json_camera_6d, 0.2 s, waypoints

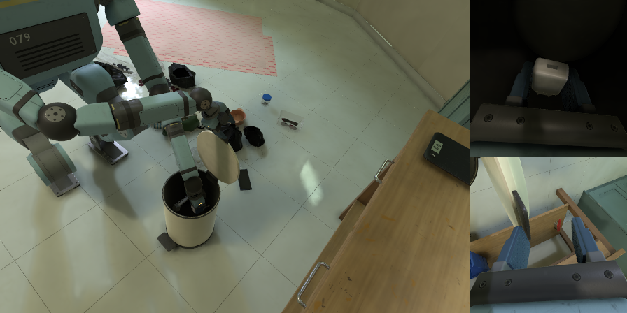R -35 -108 1027, 45 45 77, 47 -85 23, 59. L -181 237 1298, -2 68 73, -52 -64 57, 41. Camera 1373, 14 -62 -77
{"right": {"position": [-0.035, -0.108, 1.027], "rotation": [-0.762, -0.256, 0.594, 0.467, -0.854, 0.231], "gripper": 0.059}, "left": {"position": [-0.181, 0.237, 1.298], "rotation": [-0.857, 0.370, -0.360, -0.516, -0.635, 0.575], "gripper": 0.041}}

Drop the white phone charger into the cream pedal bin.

{"right": {"position": [-0.035, -0.107, 1.026], "rotation": [-0.762, -0.256, 0.595, 0.467, -0.854, 0.231], "gripper": 0.059}, "left": {"position": [-0.181, 0.240, 1.302], "rotation": [-0.857, 0.370, -0.360, -0.516, -0.635, 0.576], "gripper": 0.032}}
